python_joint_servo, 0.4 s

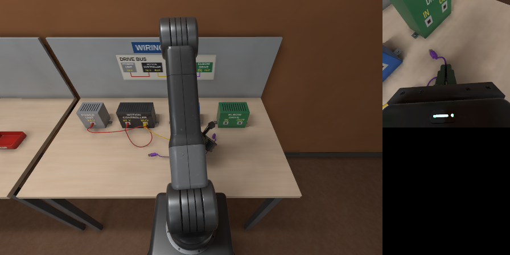R joints -6 58 111 65 -36 -14, 463 -108 46, 45 -49 -75, -74 -67 0, 3. Torso joints 537. Base. Head 0 48. Camera -89 0 777, 67 0 -74, 0 -100 0
arm.servo_j([-0.097, 1.014, 1.937, 1.130, -0.631, -0.253])
arm.gripper.move(0.003)
torso.move(0.537)
base.move(0.000, 0.000, 0.000)
head.move(-0.001, 0.837)

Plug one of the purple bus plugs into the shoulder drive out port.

arm.servo_j([-0.095, 1.014, 1.937, 1.129, -0.632, -0.254])
arm.gripper.move(0.000)
